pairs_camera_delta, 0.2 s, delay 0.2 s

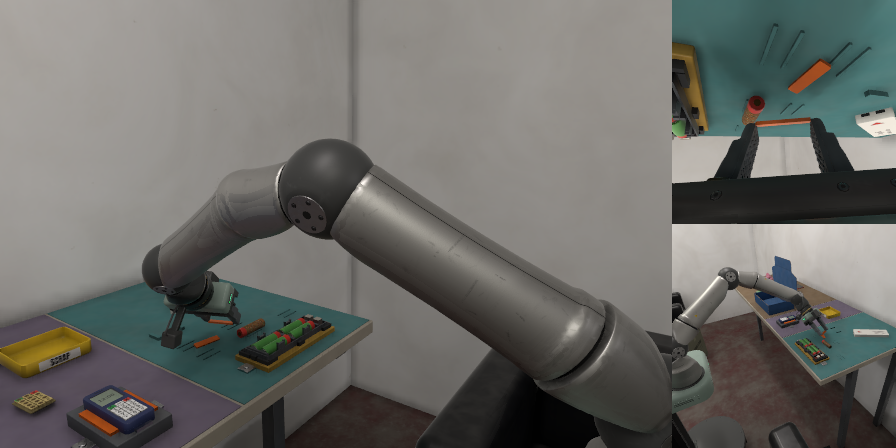R -218 174 934, 15 48 86, -98 -4 19, 49. Base. Camera 436, 0 -97 -23

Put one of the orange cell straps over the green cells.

position x=+89 y=+9 z=-51 rotation rx=+5.8 ry=+20.9 rz=+2.9 grip=-10
